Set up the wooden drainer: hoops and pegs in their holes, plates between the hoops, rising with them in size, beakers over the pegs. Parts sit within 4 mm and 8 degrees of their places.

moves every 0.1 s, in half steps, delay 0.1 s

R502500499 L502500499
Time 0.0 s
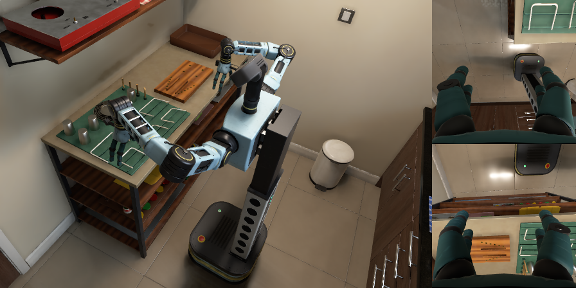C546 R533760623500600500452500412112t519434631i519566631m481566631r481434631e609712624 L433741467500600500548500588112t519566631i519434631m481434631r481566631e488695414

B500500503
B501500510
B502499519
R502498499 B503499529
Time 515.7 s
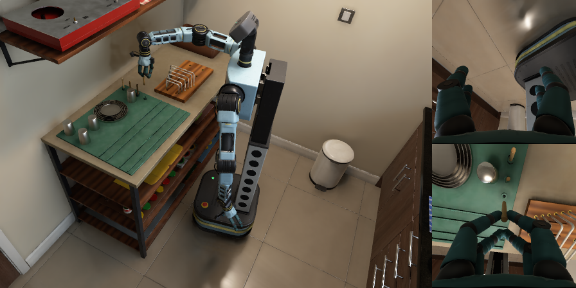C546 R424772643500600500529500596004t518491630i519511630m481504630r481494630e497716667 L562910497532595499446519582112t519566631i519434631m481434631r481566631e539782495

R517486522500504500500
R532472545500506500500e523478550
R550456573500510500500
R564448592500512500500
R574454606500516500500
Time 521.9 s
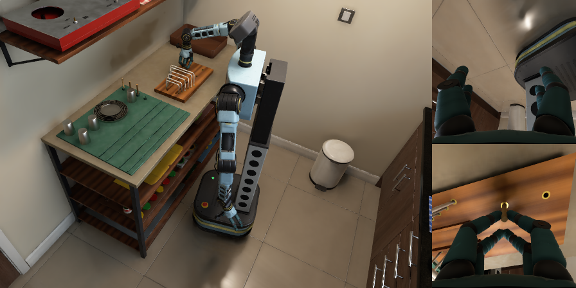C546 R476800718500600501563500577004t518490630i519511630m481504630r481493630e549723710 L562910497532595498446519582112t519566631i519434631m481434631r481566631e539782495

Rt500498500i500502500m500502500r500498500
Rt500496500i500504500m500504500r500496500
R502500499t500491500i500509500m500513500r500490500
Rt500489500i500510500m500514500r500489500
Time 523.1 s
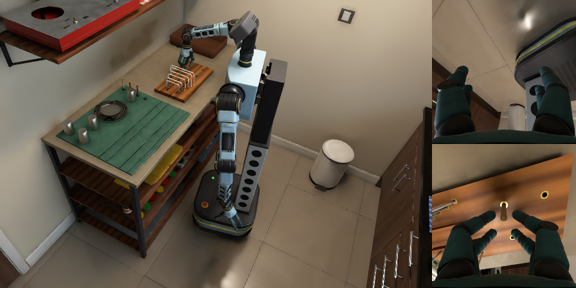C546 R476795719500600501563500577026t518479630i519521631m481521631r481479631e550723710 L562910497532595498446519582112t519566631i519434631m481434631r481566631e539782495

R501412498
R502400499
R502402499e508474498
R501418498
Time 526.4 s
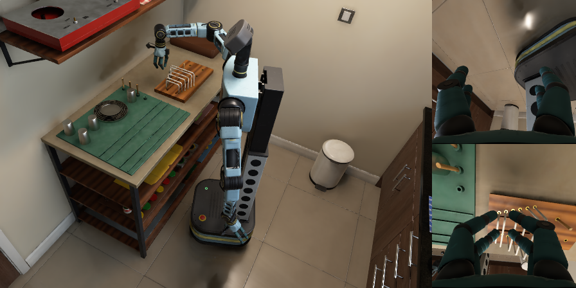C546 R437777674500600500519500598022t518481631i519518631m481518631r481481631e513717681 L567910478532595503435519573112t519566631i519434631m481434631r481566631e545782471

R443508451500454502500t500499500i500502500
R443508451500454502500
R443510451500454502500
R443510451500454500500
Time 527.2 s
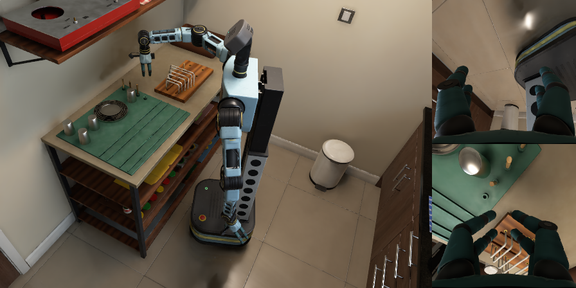C546 R418780659501600500470500595024t518480631i519520631m481520631r481480631e493719665 L567910478532595503435519573112t519566631i519434631m481434631r481566631e545782471

R461528467500468502500
R477544479500480502500
R490546489
R497540496
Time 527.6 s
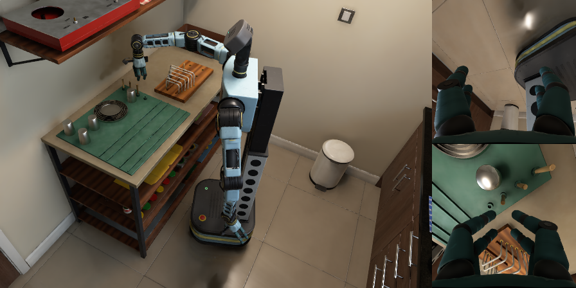C546 R412786654501600500454500589024t518480631i519520631m481520631r481480631e487722658 L567910477532595503435519574112t519566631i519434631m481434631r481566631e545782471

R502524500
hold
R502504500
hold
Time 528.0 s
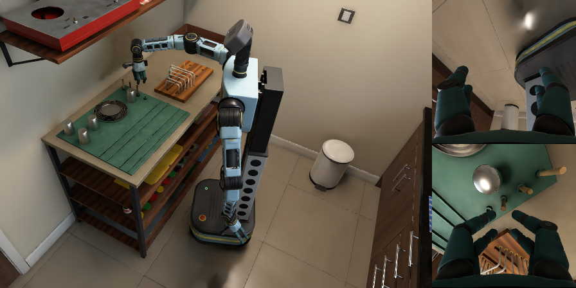C546 R411790654500600500453500588024t518480631i519520631m481520631r481480631e487724657 L567910478532595503435519573112t519566631i519434631m481434631r481566631e545782471

hold
hold
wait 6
R504498501
hold
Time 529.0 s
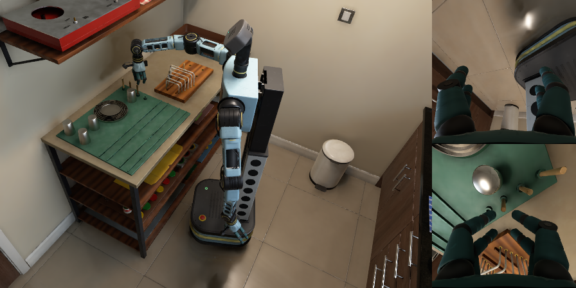C546 R411790654500600500453500588024t518480631i519520631m481520631r481480631e487724657 L567910477532595503435519574112t519566631i519434631m481434631r481566631e545782471

hold
hold
hold
R502514498
R502530498500498500500
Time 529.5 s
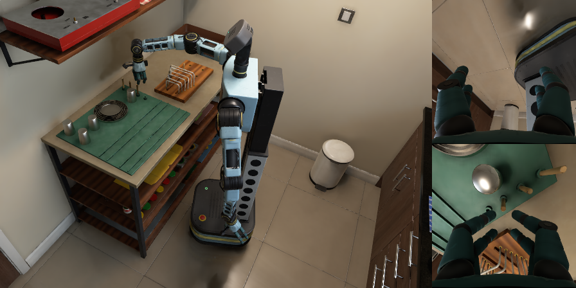C546 R411791654500600500453500588024t518480631i519520631m481520631r481480631e487724658 L567910477532595503435519574112t519566631i519434631m481434631r481566631e545782471

R502538498
R504538499
R502532500
R504526499
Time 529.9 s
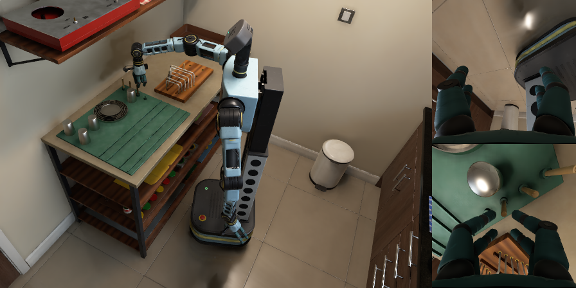C546 R411797654500600500452500588024t518480631i519520631m481520631r481480631e487727656 L567910478532595503435519574112t519566631i519434631m481434631r481566631e545782471

hold
R502506500
hold
hold
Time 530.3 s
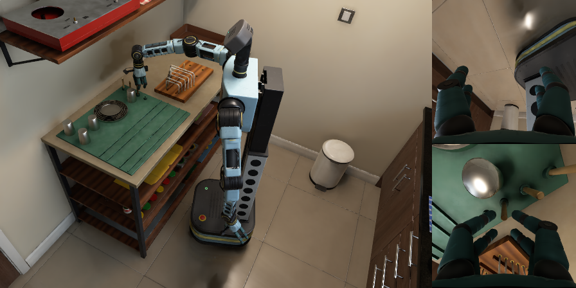C546 R412799654500600500452500588024t518480631i519520631m481520631r481480631e487728656 L567910477532595503435519574112t519566631i519434631m481434631r481566631e545782471

hold
Rt500506500i500495500m500495500r500505500
hold
Rt500506500m500495500r500505500
Rt500506500i500495500m500495500r500505500
Rt500506500i500495500m500495500r500505500
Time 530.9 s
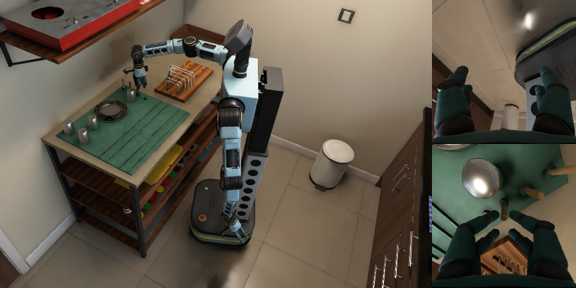C546 R412799654500600500452500588012t518487631i519515631m481514631r481486631e487728656 L567910478532595503435519574112t519566631i519434631m481434631r481566631e545782471

Rt500506500m500495500r500505500
Rt500502500i500500501m500495500r500505500
Rt500500499i500500499m500495500r500505500
Ri500500499m500495500r500505500
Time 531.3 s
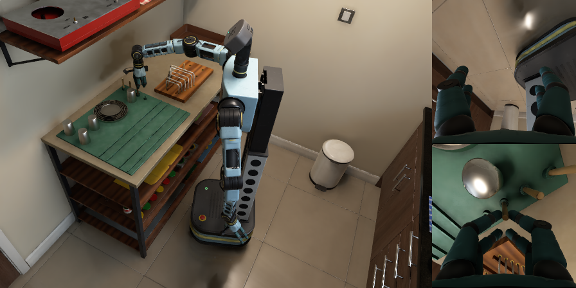C546 R412799654500600500452500588008t518491632i519514632m481509631r481491631e487728656 L567910477532595503435519573112t519566631i519434631m481434631r481566631e545782471

Rt500505498i500494498m500496498r500503498
Rt500509497i500488496m500491495r500508495
Ri500489497m500492496r500507496
hold
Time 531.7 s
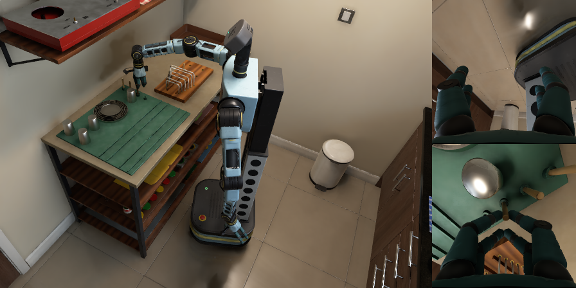C546 R412799654500600500452500588005t518492631i519513631m481506630r481494630e487728656 L567910478532595503435519573112t519566631i519434631m481434631r481566631e545782471

Rt500506498i500489496r500507497
hold
hold
hold
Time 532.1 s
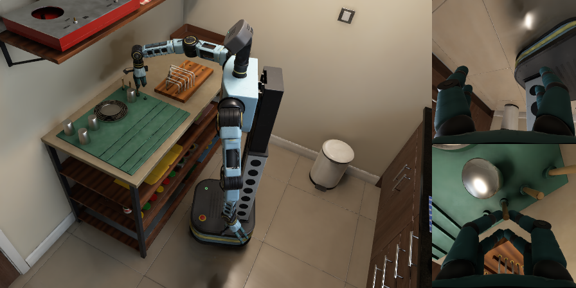C546 R412799654500600500452500588005t518492631i519513631m481506630r481494630e487728656 L567910477532595503435519573112t519566631i519434631m481434631r481566631e545782471

R502494500
R502486500
R502474500
R502460500
